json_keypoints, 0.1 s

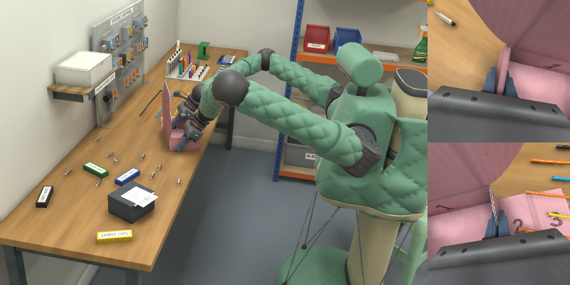R 833 -205 20, 60 21 -78, 33 -95 0, 3. L 765 -8 20, 56 19 -81, 34 -94 1, 15. Base. Camera 460 1754 990, 8 -88 -46, -99 -12 6
{"right": {"points": [760.9, -230.1, 113.0, 828.8, -194.7, 19.9, 836.2, -216.1, 19.9]}, "left": {"points": [698.3, -30.6, 116.6, 771.1, -24.0, 19.9, 759.4, 8.7, 19.5]}, "base": [0.0, 0.0, 0.000]}

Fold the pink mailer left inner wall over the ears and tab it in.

{"right": {"points": [760.6, -230.5, 111.7, 829.8, -194.4, 19.8, 837.3, -216.3, 19.8]}, "left": {"points": [695.5, -31.5, 106.2, 773.7, -21.6, 14.0, 761.8, 11.1, 14.0]}}
